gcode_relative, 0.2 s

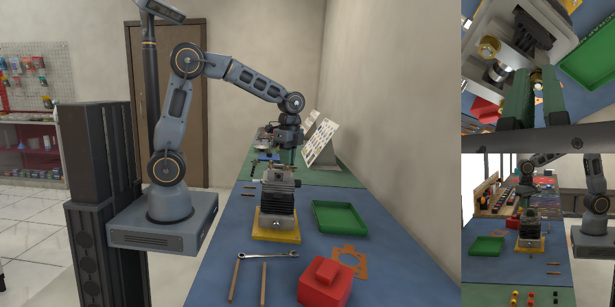R 432 119 229, 0 -2 -100, 61 79 -1, 12. Base. Camera 382 -715 456, -16 96 -25, 99 17 1

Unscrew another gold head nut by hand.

G91 G1 X-0.6 Y0.0 Z0.1 A0.3 B0.4 C24.8 S0.1
